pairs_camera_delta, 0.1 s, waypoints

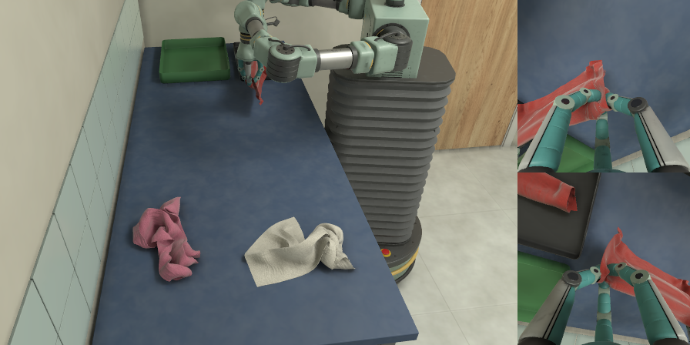R -10 -472 1826, 0 80 60, -6 60 -80, 1, tips 0 -4 147, 8 8 147, -8 6 148. L -33 -326 1633, 0 79 61, -8 61 -79, 2, tips 0 5 146, 11 -6 145, -5 -7 148. Base. Camera 874, 0 -80 -61

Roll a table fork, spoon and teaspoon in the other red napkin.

R: position x=+0 y=+0 z=-1 rotation rx=+0.0 ry=+0.3 rz=+0.4 grip=+52 thumb thumb_x=+0 thumb_y=+34 thumb_z=-28 index index_x=-39 index_y=-25 index_z=-41 middle middle_x=+41 middle_y=-24 middle_z=-44 | L: position x=+0 y=+0 z=-1 grip=+47 thumb thumb_x=+0 thumb_y=-32 thumb_z=-26 index index_x=-38 index_y=+22 index_z=-36 middle middle_x=+40 middle_y=+27 middle_z=-46 | base forward=+2 left=-7 turn_left=-0.3
